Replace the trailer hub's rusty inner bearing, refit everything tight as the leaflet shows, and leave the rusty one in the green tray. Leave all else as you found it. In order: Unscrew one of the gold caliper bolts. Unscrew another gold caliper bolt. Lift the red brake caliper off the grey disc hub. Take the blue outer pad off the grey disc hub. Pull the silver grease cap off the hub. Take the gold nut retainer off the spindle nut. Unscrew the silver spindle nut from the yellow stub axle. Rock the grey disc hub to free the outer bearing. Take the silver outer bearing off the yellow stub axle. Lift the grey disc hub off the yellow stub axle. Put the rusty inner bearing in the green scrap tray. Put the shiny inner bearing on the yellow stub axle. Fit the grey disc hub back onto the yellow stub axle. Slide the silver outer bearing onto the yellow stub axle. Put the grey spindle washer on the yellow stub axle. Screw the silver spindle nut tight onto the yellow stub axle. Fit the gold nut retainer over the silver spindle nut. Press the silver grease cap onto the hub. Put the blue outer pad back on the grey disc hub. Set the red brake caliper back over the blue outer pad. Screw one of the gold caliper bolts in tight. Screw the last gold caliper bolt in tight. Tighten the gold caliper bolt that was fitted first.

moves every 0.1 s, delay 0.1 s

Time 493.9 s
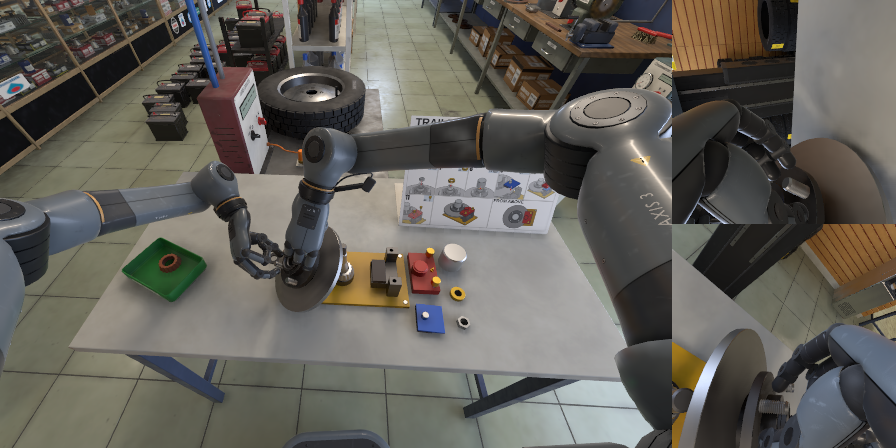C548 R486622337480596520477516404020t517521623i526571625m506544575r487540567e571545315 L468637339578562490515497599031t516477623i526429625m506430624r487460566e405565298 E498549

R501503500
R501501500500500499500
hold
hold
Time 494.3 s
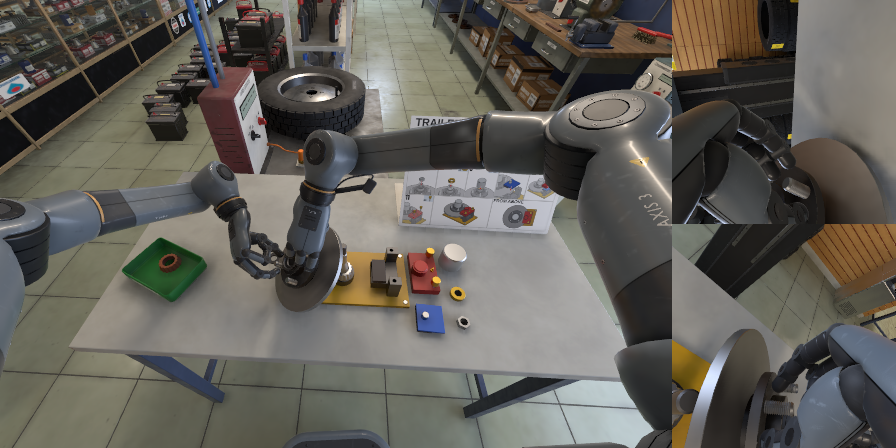C548 R487623337481596521477516404020t516521623i526571625m506544575r487540567e571545315 L468637339578562490515497599031t516477623i526429625m506430624r487460566e406565298 E498549

Rt501503500i499496499
Rt501505500i499493499
hold
Rt501504500i500496500
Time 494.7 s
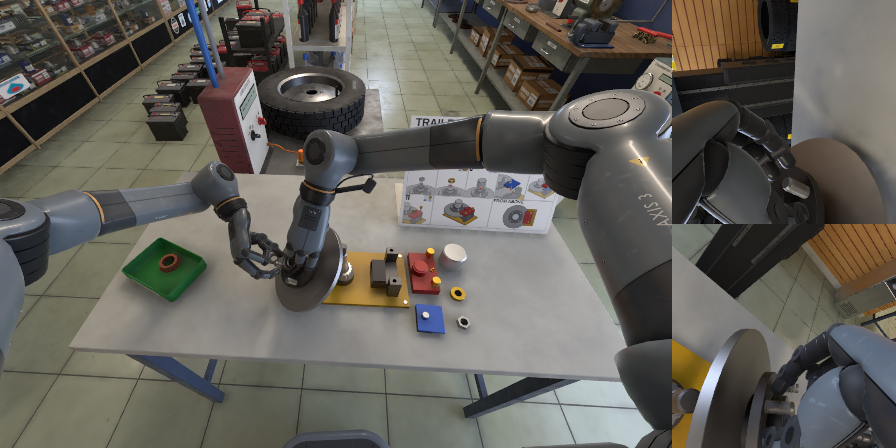C548 R487623337481596521477516404014t516524623i525565624m506544575r487540567e571545315 L468637339578562490515497599031t516477623i526429625m506430624r487460566e405565298 E498549

Rt501504500i500497500
Ri500497500
Rt501504500i500496500
Rt501504500
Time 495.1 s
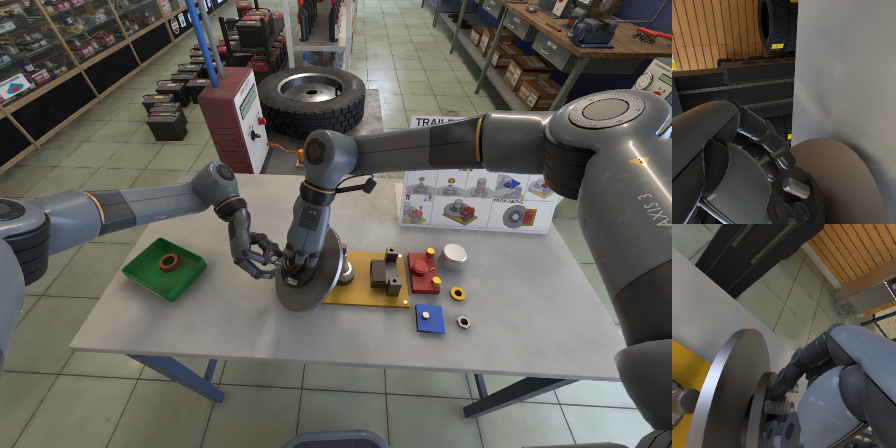C548 R487623337481596520477516404008t517528623i525562625m506544575r487540567e571545315 L468637339578562490515497599031t516477623i526429625m506430624r487460566e405565298 E498549

Rt500504500i499496500
Rt500504500i500496500
Rt500504500i500495500
Rt500504500i500494500
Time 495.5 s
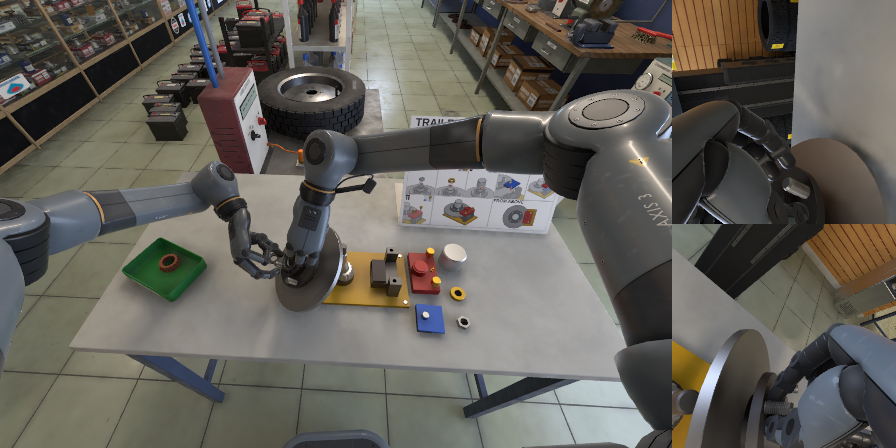C548 R487623337481596520477516404002t517533623i525559625m506544575r487540567e571545315 L468637339578562490515497599031t516477623i526429625m506430624r487460566e405565299 E498549

Rt500504500i500497500
Rt501509497i499488495
Rt504530486i497468482m500500497r500500497
Rt508546470i496454463
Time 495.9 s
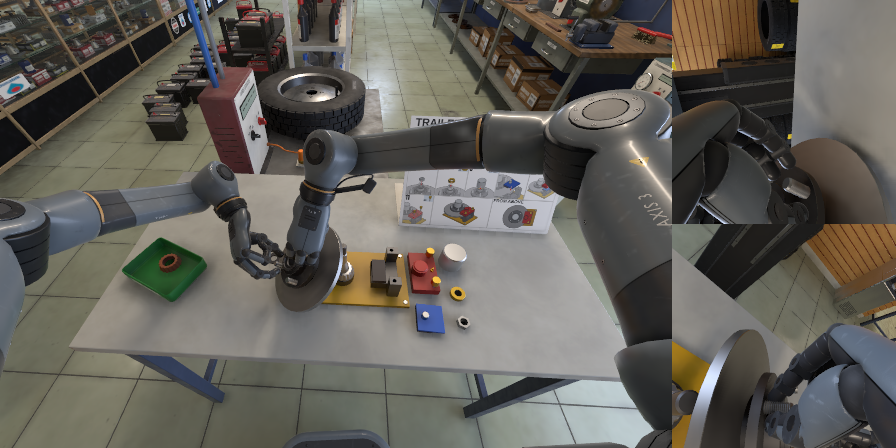C548 R487623337481596520477516404000t516536623i524556625m506544574r487540566e571545315 L468637339578562490515497599031t516477623i526429625m506430624r487460566e406565298 E498549

Rt510549464i496452457m500500497r500500497
R501500501t511548465i496452457m500500497r500500497
Rt515546467i496452458m500500497r500500497
Rt515539472i496449455m500500497r500500497
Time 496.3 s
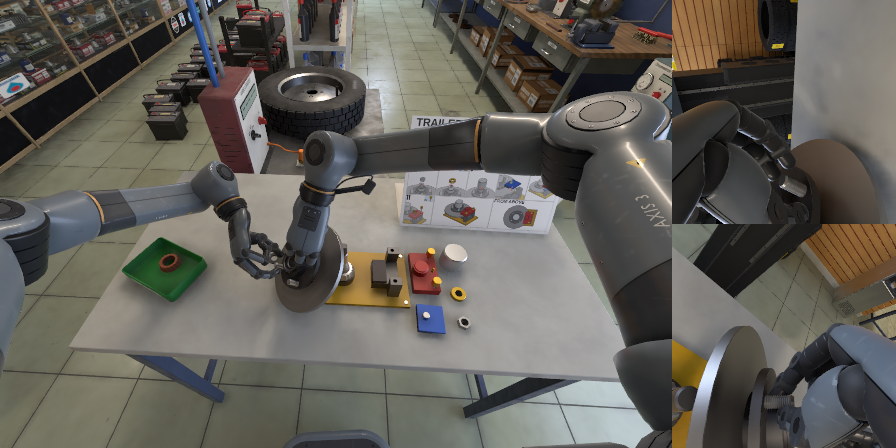C548 R487624337481596520476515404000t512548618i525559625m506544570r487540562e571545315 L468637339578562490515497599031t516477623i526429625m506430624r487460566e406565298 E498549

Rt514534475i496448457m500500497r500500497
R503498499t511527484i497457472m500500498
Rt504510496i499483494m500500501r500500501
R502498499t500499500i500501500
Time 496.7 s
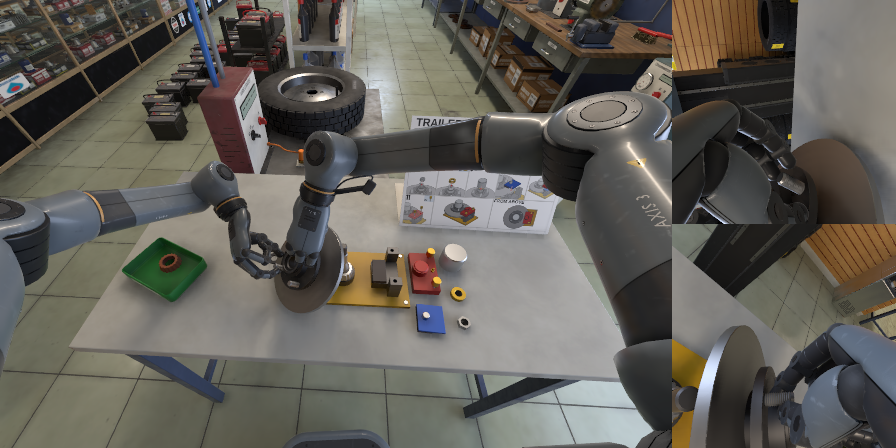C548 R487624337481596520476516404000t511546619i525559625m506544568r487540559e572545315 L468637339578562490515497599031t516477623i526429625m506430624r487460566e406565298 E498549

Ri500502500
Rt500501499i500503500
R503498498500499500500t501501499i500502500
R503499498t502495500i500505500m500500501r500500501
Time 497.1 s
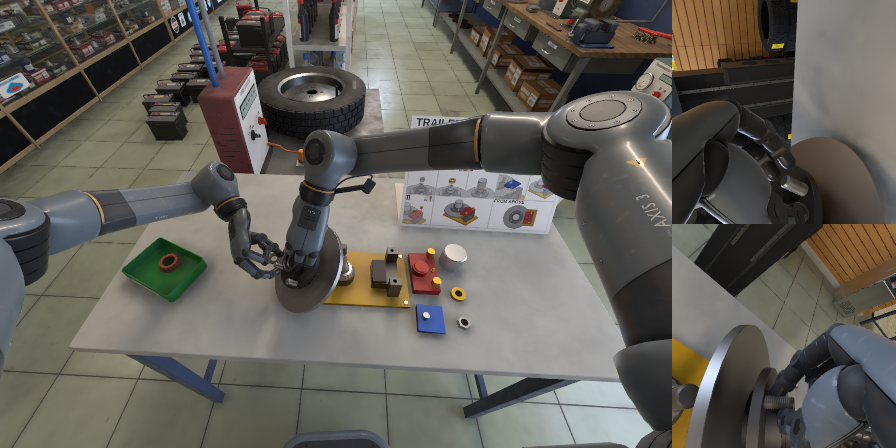C548 R486623338481596520476516404000t510542620i525562625m506544569r487541561e571545315 L468637339578562490515497599031t516477623i526429625m506430624r487460566e406565298 E498549

Rt505483502i501512499m500500503r500500503
Rt507479503i501514499m500499504r500500504
Ri501512500m500500504r500500504
Rt502494501i500505500r500500503
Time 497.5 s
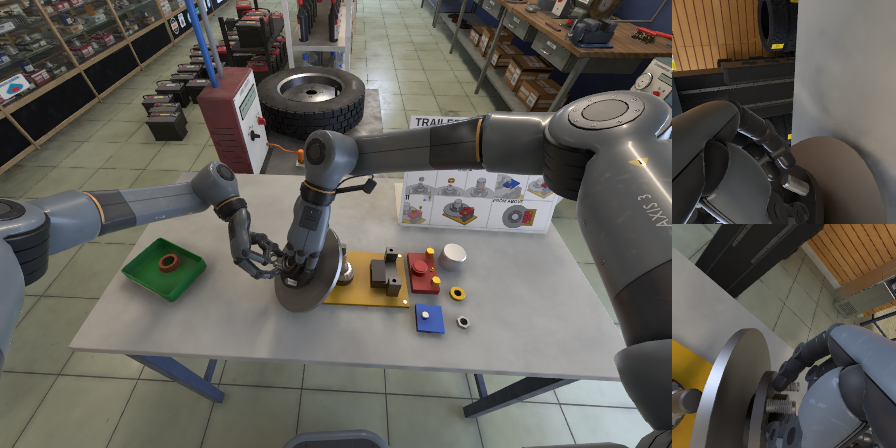C548 R487623337481596520477516404019t515524622i526576624m506544573r487540565e571545315 L468637339578562490515497599031t516477623i526429625m506430624r487460566e405565298 E498549

Rt502497501i500497500
Ri500494500m500500501
Rt502498501
Rt502498501
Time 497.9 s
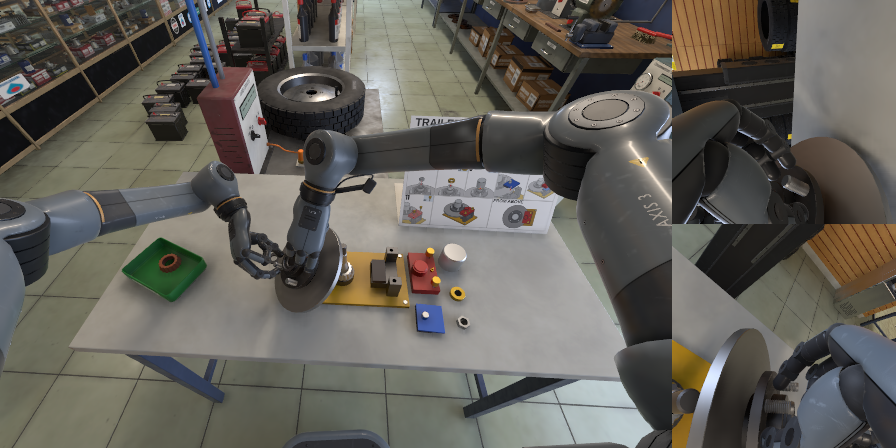C548 R487623337481596520477516404019t516522623i526572624m506544575r487540566e571545315 L468637339578562490515497599031t516477623i526429625m506430624r487460566e405565299 E498549

hold
Rt502498501
hold
Rt502497501
hold
Rt503497501
hold
R500501501499502501500
R500502501498505501500
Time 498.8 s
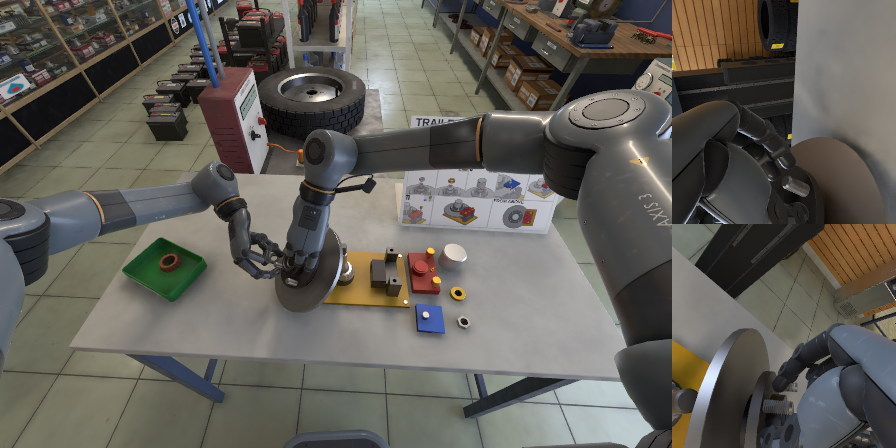C548 R486623337480596520476515404019t517522624i526571624m506544575r487540566e572545315 L468637339578562490515497599031t516477623i526429625m506430624r487460566e406565299 E498549

R501502501498506501500t502497500
R501502501498505502500
hold
hold
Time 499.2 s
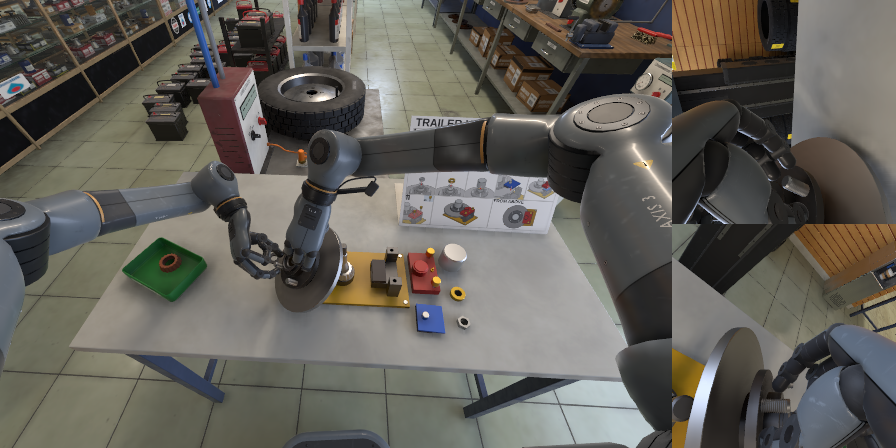C548 R486623337480596520470513406019t517522624i526571624m506544575r487540566e573546315 L468637339578562490515497599031t516477623i526429625m506430624r487460566e406565299 E498549

hold
Rt501505500i500497500
Rt500505500
Rt500505500i499497501
R501502499t501505500i500497501
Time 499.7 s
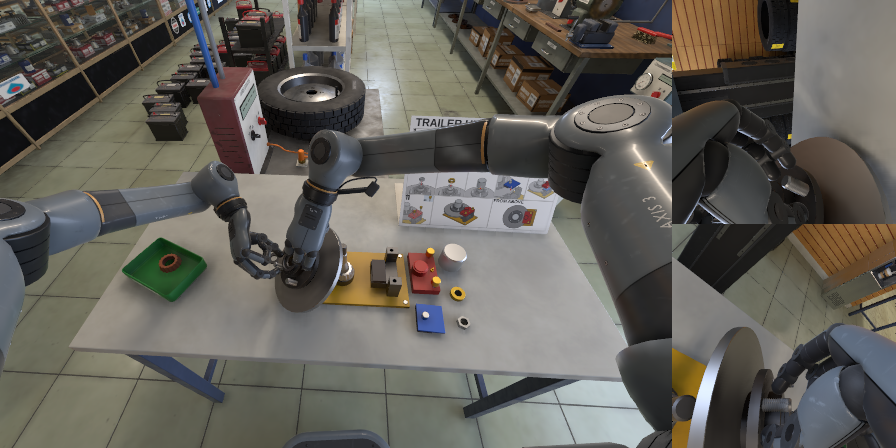C548 R486623338480596520470513406014t515526624i525569625m506544575r487540566e573546314 L468637339578562490515497599031t516477623i526429625m506430624r487460566e405565298 E498549

Rt501505500i499496500
Rt501505500i499493500
Rt501505500i499494500
Rt501505500i499494500
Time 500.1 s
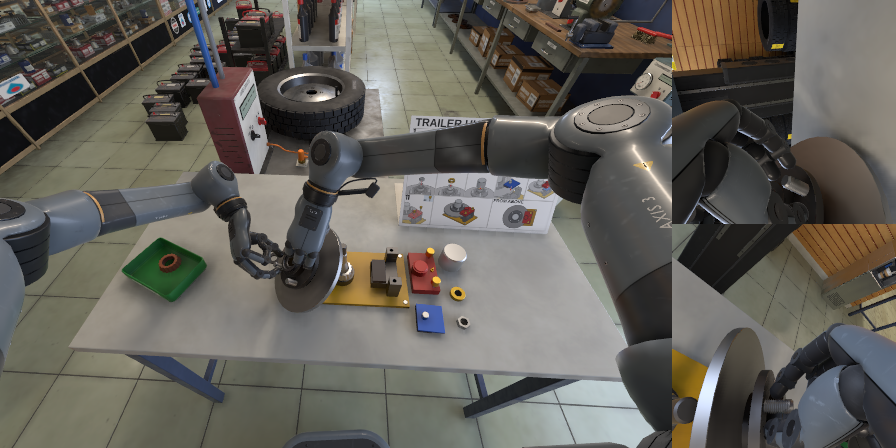C548 R486623337480596519469513406005t516531624i525562625m506544575r487540566e573546315 L468637339578562490515497599031t516477623i526429625m506430624r487460566e405565298 E498549

Rt501505500i499493500
Rt501505500i499493500 L500500500
Rt501505500i500498499
Rt501504498i499492497
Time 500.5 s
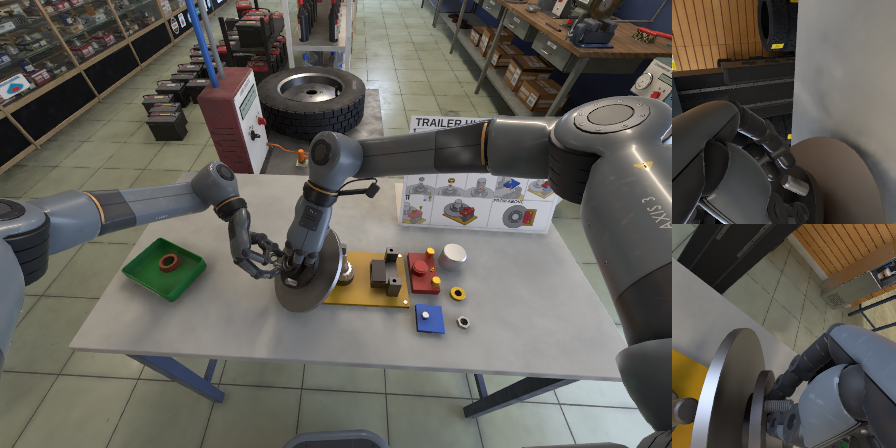C548 R486623337480596519469513406000t516536624i524558626m506544575r487540566e573546315 L468637339578562490515497599031t516477623i526429625m506430624r487460566e405565299 E498549

Rt502514495i499483493m500500498r500500498
Rt503522491i498474488m500500497r500500497
Rt504525489i498472486m500500497
Rm500500497r500500497
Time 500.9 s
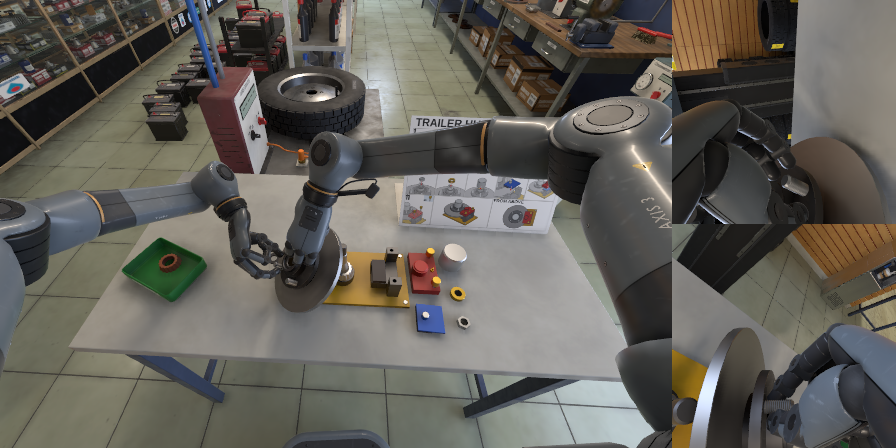C548 R486624337480596519469512406000t515538623i524555625m506544572r487540564e573546315 L468637339578562490515497599031t516477623i526429625m506430624r487460566e406565298 E498549

Rm500500497r500500497
Rt506523490m500500497r500500497
Rm500500497r500500497
R501497500
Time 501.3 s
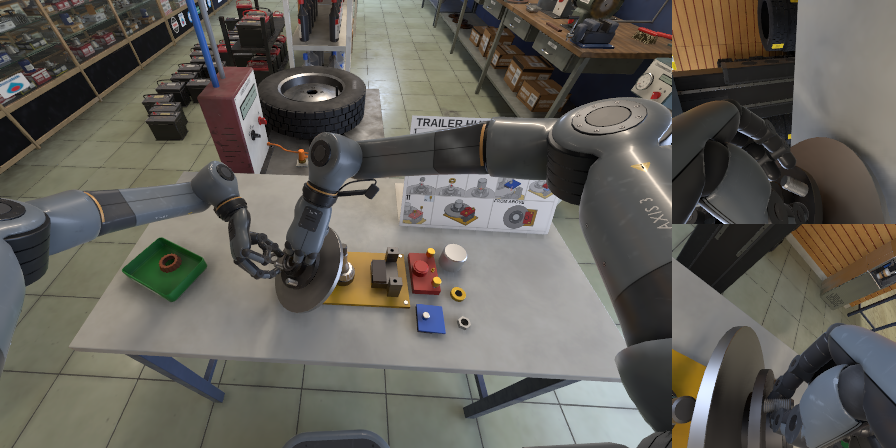C548 R486624337480596519469512406000t514539622i524554625m506544568r487540560e573546314 L468637339578562490515497599031t516477623i526429625m506430624r487460566e406565298 E498549

R500496500m500500497r500501497
R499495500
R497494500m500500497
R495493500r500501499
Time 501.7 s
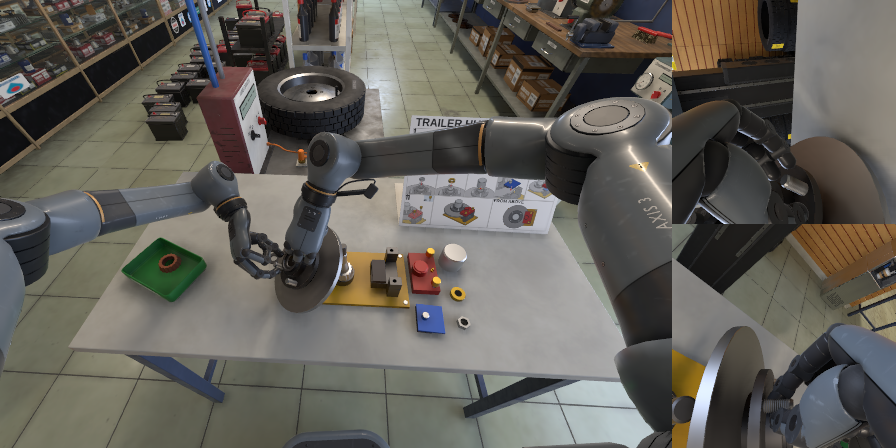C548 R485624337480596519469512406000t515539622i524554625m506544565r487541557e572546314 L468637339578562490515497599031t516477623i526429625m506430624r487460566e405565298 E498549

R494492500
R495492499
hold
hold
